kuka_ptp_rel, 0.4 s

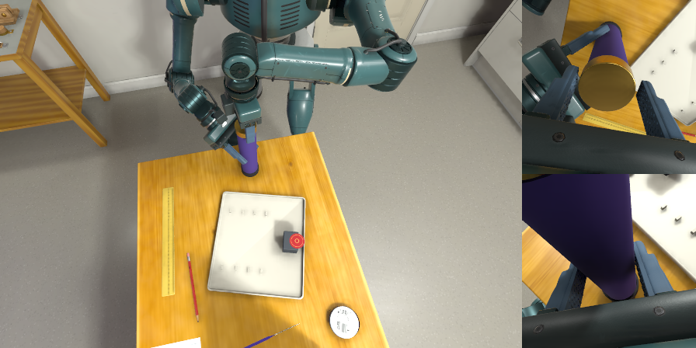R joints 14 15 -23 120 -131 77 155, 430 -15 103, 34 73 -59, 90 -43 0, 48. L joints 94 12 -79 90 -85 100 -166, 433 -12 231, -2 -2 -100, 90 44 -2, 63. Torso joints 330. Base. Camera 832 91 778, -45 -8 -89, -13 99 -2

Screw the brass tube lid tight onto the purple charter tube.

R: GRIP(38.8)
L: PTP_REL {A1 0.49, A2 -0.01, A3 -0.66, A4 0.18, A5 0.17, A6 -0.43, A7 23.79}
